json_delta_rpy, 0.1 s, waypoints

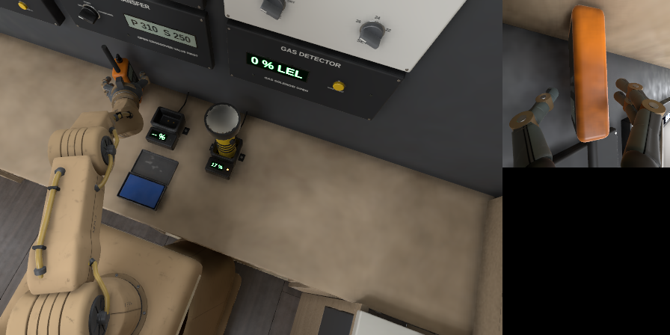R 547 279 94, 68 54 -50, -62 79 0, 71, tips 0 -43 122, 10 43 123, -10 43 123. Camera 179 -191 824, 32 10 -94, 34 -94 2

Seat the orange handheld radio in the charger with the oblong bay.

{"arm": {"position": {"x": 3.5, "y": 2.8, "z": -2.7}, "rotation": {"roll": 0.1, "pitch": 0.0, "yaw": -0.4}, "grip": 0.67, "thumb": {"thumb_x": 0.0, "thumb_y": -0.3, "thumb_z": 0.1}, "index": {"index_x": 0.0, "index_y": 0.7, "index_z": -0.1}, "middle": {"middle_x": 0.0, "middle_y": 0.7, "middle_z": -0.1}}}
